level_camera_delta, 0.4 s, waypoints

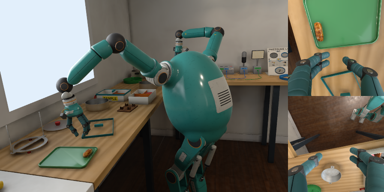R 269 263 1977, -8 100 4, -44 0 -90, 70, tips 0 -44 146, 12 43 147, -12 43 147. L -328 432 1024, 17 99 -1, -92 16 36, 32, tips 0 25 146, 12 -24 147, -12 -24 146. Base. Camera 507, -2 26 97, 100 7 0

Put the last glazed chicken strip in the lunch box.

R500500500500500500501t500500500i500500500m500500500 L547504416493486500501t500500500i500499500m500500500
